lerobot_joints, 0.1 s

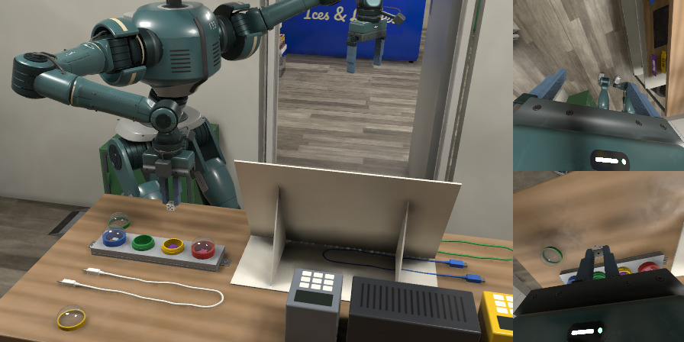R joints 102 65 -116 112 -91 75 -78, 412 -313 860, 0 0 -100, 84 55 0, 18. L joints 126 45 -113 82 -66 98 -147, 500 290 1095, 0 0 -100, 0 -100 0, 110. Torso joints 351. Base. Camera 1387 -963 1492, -65 62 -43, 69 73 1
{"right_j1.pos": 102.1, "right_j2.pos": 65.4, "right_j3.pos": -115.7, "right_j4.pos": 111.5, "right_j5.pos": -90.8, "right_j6.pos": 74.6, "right_j7.pos": -78.2, "right_grip.pos": 16, "left_j1.pos": 125.9, "left_j2.pos": 45.4, "left_j3.pos": -112.6, "left_j4.pos": 81.9, "left_j5.pos": -66.4, "left_j6.pos": 97.6, "left_j7.pos": -146.8, "left_grip.pos": 100, "t1.pos": 351.2, "forward.pos": 0.0, "left.pos": 0.0, "turn_left.pos": 0.0}

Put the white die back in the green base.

{"right_j1.pos": 104.7, "right_j2.pos": 68.4, "right_j3.pos": -116.4, "right_j4.pos": 104.4, "right_j5.pos": -88.1, "right_j6.pos": 76.5, "right_j7.pos": -89.3, "right_grip.pos": 15, "left_j1.pos": 125.9, "left_j2.pos": 45.4, "left_j3.pos": -112.6, "left_j4.pos": 81.9, "left_j5.pos": -66.4, "left_j6.pos": 97.6, "left_j7.pos": -146.7, "left_grip.pos": 100, "t1.pos": 351.3, "forward.pos": 0.2, "left.pos": 0.0, "turn_left.pos": 0.0}
